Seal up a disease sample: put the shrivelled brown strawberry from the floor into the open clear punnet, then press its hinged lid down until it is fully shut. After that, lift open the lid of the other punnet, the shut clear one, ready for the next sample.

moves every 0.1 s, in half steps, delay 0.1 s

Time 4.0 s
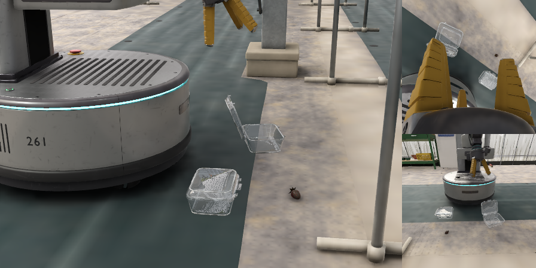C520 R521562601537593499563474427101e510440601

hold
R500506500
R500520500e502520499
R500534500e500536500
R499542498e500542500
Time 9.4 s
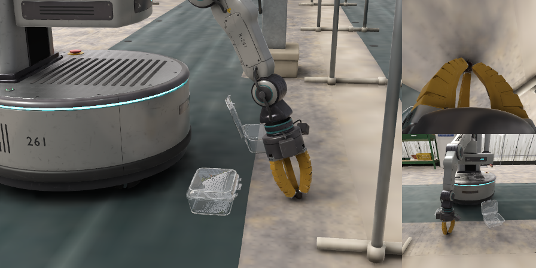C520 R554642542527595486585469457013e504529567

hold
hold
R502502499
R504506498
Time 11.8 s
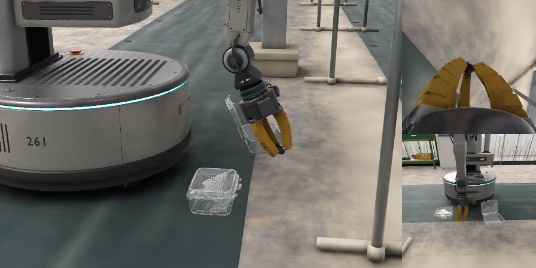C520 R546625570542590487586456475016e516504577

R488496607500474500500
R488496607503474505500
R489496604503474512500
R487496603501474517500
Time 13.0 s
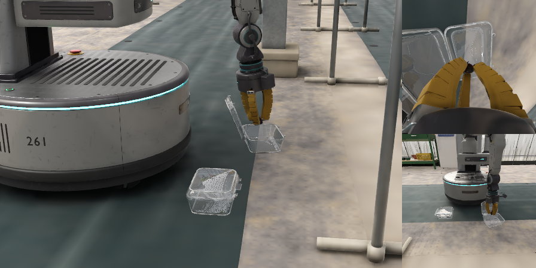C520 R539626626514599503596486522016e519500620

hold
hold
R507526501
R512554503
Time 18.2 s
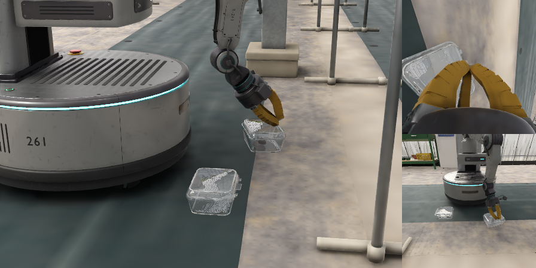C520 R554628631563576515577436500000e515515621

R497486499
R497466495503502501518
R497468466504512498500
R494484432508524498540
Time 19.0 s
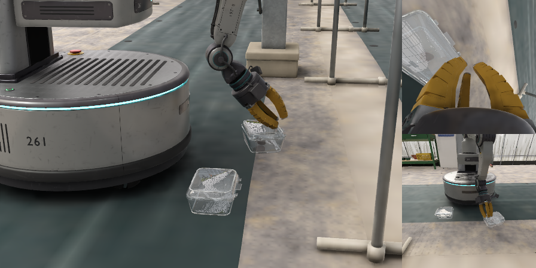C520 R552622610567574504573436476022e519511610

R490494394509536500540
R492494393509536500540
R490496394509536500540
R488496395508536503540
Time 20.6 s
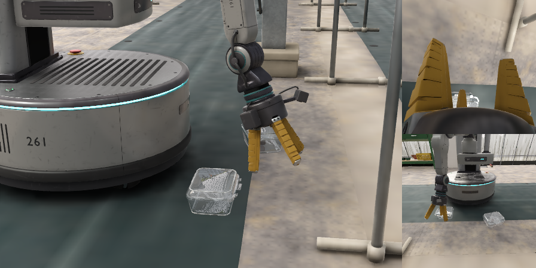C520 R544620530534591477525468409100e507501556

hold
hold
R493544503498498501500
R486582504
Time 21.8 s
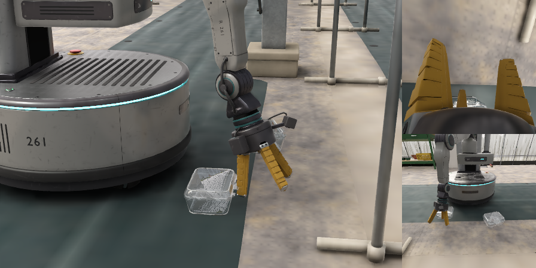C520 R537633531533591477526467409100e503514555

R473470504505498511500
R469472506509498514500
R465474505509498515500
R461476507510498517500
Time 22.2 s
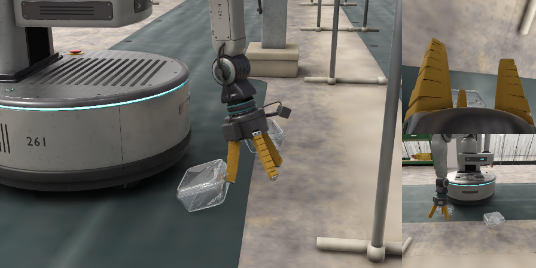C520 R531627532525595481530474408100e504505553

R455478508510498517500
R451484508510498517500
R449492509512500516500
R449494509512500516489
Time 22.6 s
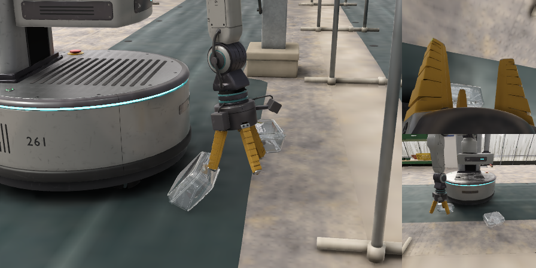C520 R523623534515598488533484407100e502498550

R455486508510498513500
R463478506510500511480
R471474505510500511500
R473476504509500509500
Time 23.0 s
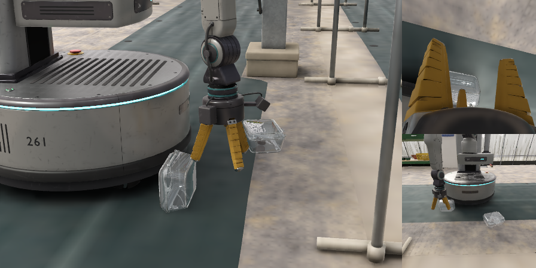C520 R512619535504600497535496406098e500494546

R484486503505500506500
hold
hold
hold
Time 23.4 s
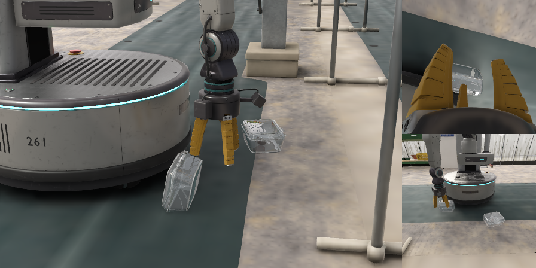C520 R509617536500600500535500406081e499491545

hold
hold
hold
hold
R482510504
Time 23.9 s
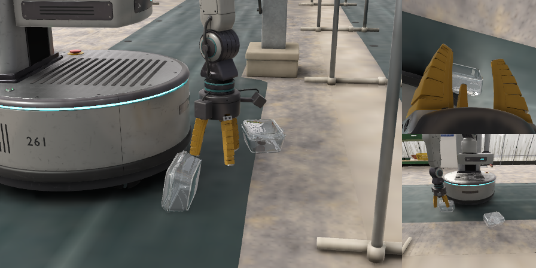C520 R509617536500600500535500406081e499491545

R466522507500502500500
R464520508
R474510506
R487510501
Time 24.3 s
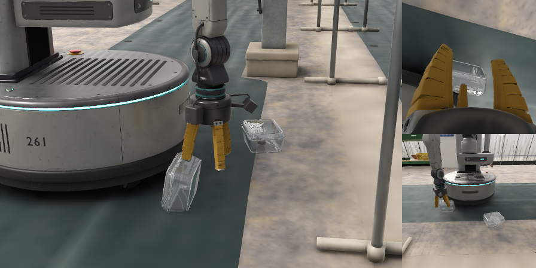C520 R504620537500600500534500406081e497493543

R496516500
R497518499
R496522500499500498487
R490518502
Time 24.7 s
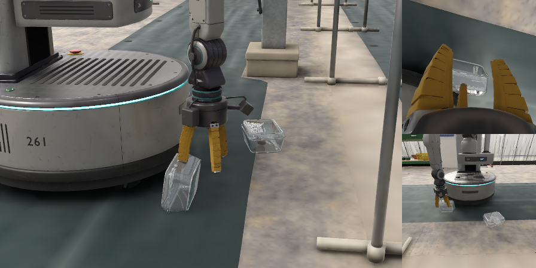C520 R502621537499600501534501406081e497494543

R484514503497498499475
R482512504
R482510504496498497466
R482510504
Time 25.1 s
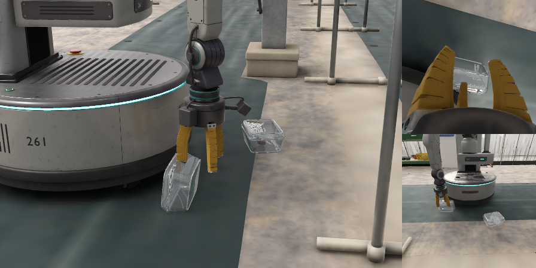C520 R500621538498600502534502406069e496494542

R486508502496500497469
R487506501
R487504501496500497474
R487504501
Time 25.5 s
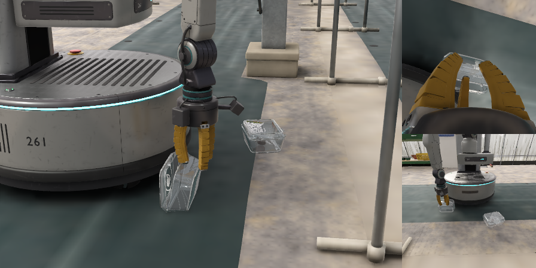C520 R497621538499600501534501406036e495494541

R487502501499500498484
R492502502500500500500
R492502502500500500483
R490498502
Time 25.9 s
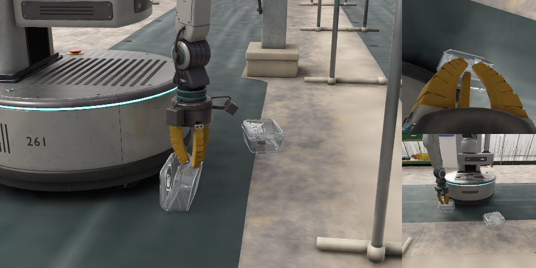C520 R494621539500600500534500406014e494494540

R490492502
R494484501
R497482499500506500500
R502488499500536500500
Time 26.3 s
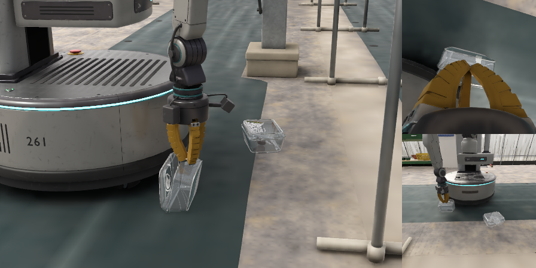C520 R492619539500600500534500406001e493492539

R500496500500568500500
R500500500500582500500
R500500500500584500500
R500500500500584500500
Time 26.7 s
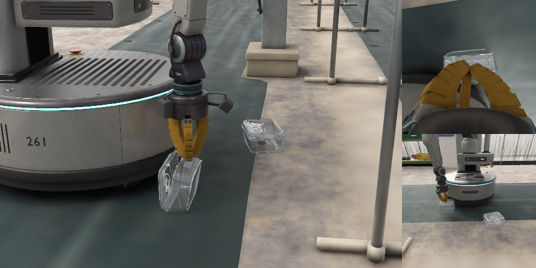C520 R493618539500600500492500400001e493491539

R500500500500580500500
R500500500500550500500
R500500500500518500500
hold
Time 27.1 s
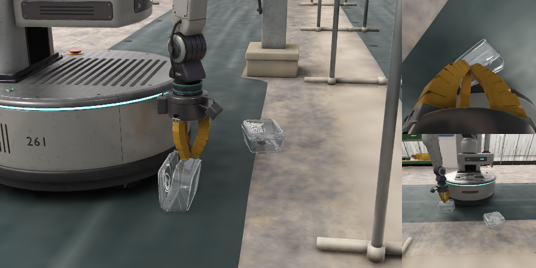C520 R493618539500600500444500417001e493491539

hold
R478502501500504500500
R460502499500508500500
R462502498500508500500
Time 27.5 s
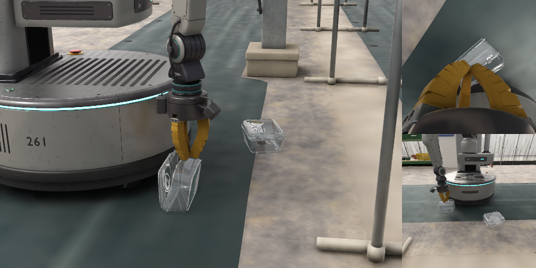C520 R491618539500600500440500420001e492491538

R473504499500506500500
R487508501500504500500
R496512502
R500514500
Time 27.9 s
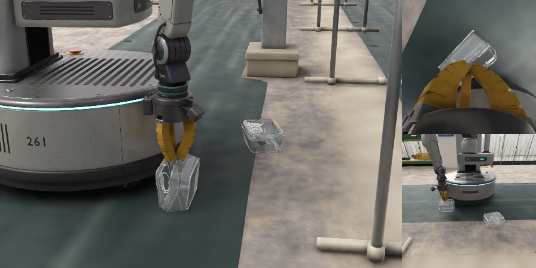C520 R485619539500600500436500423001e488492535

R499512498501498502513
R493508499504484503500
R486506498505470502524
R484504494502464499500
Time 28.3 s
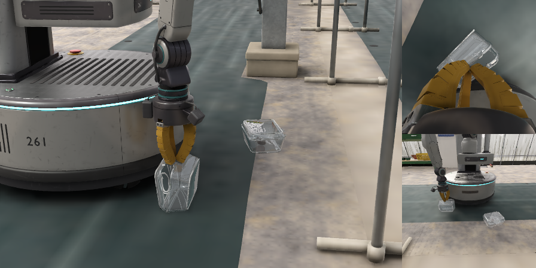C520 R484620539499600501440500420004e487493535

R488502493496466497500
R491504495496478497500
R494506501
hold
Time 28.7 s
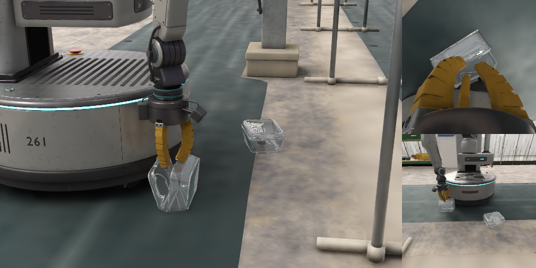C520 R482620538500600499459500409023e485493533

hold
R495500503501500502486
R497496504501502502482
R503496505501514502500
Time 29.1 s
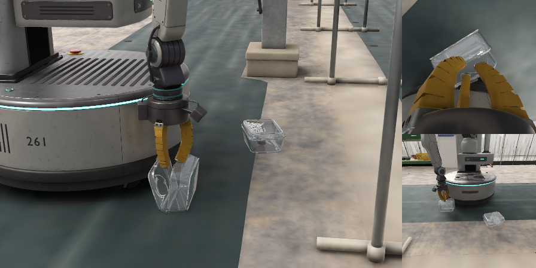C520 R482620537500600499460500408024e485493533

R511496504500528500476
R513498505500536500500
R511500506500534500500
R508502503500520500500
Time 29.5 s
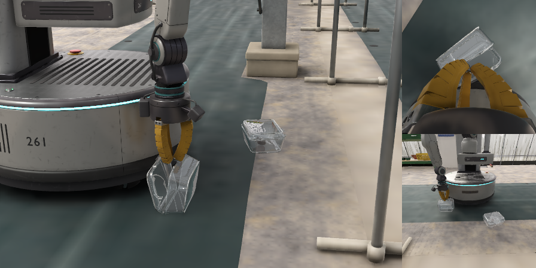C520 R483619539500600500444500417002e487492534

R503506501
R500510500500502500500
R497512499500498500513
R493508499504484503500
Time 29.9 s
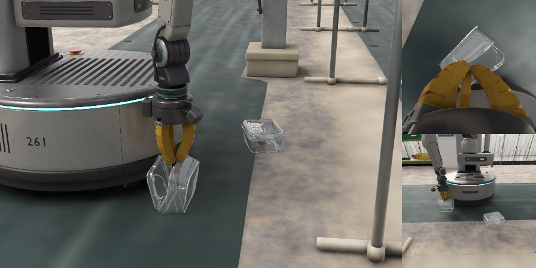C520 R484620539500600500436500423001e488493535

R488504497506470504524
R486504493505464502500
R487502491502466499500
R490502494500478500500
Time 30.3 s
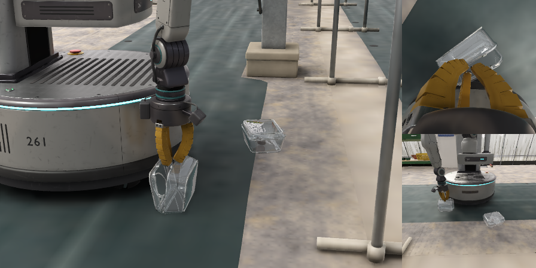C520 R482620539498600503451501413013e486493534

hold
hold
hold
hold
R500498500
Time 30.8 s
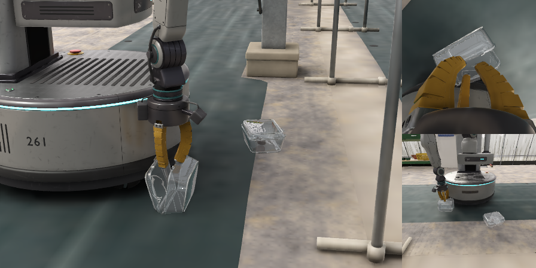C520 R481620538498600503460502408024e485493533

R500492500500498500487
R498494501
R500496500500500500500
hold
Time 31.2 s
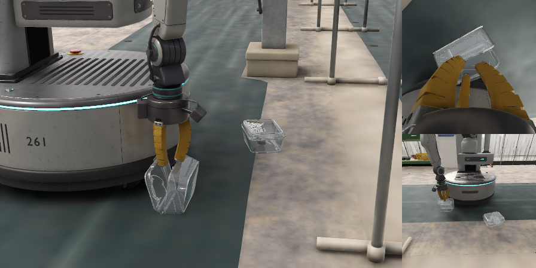C520 R481619538498600503460502408025e485492533

R500500500
hold
hold
R497500495497504499500
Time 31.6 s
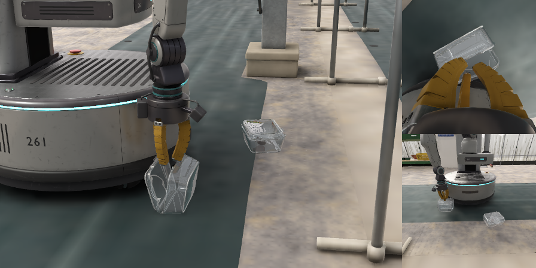C520 R481619538498600503460502408015e485492533

R495500489494510496500
R497508493
R499514498499500498509
R496510497500492500500
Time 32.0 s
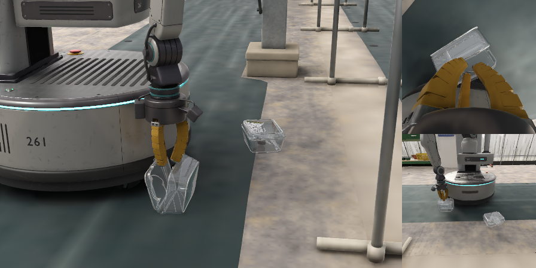C520 R480619536500600500456500410015e484492532

R491504495500486500500
R494502496500490500500
hold
hold
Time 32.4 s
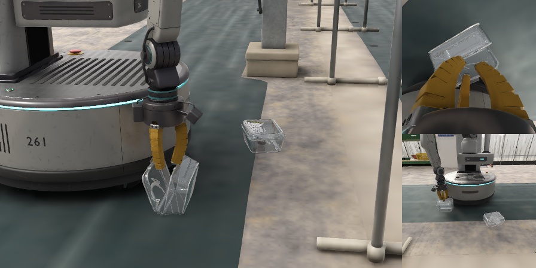C520 R479620536500600500462500407025e482493531

R498502501
hold
hold
R498504496500488500504
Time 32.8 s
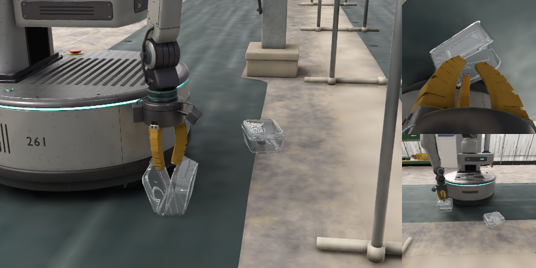C520 R479620536500600500462500407025e482493531

R497504493500478500510
R494506492500476500500
R492506493501476502521
R494508492501476502500
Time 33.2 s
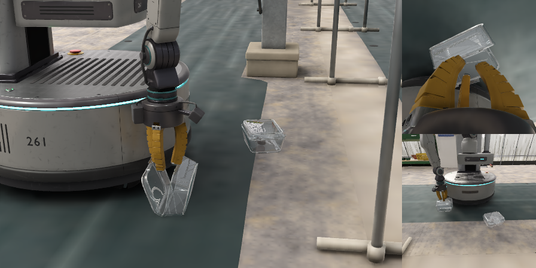C520 R479620534500600500475500403030e482493531

R498510490500482500523
R500508491500490500500
R503506492500496500517
R507506492500498500500
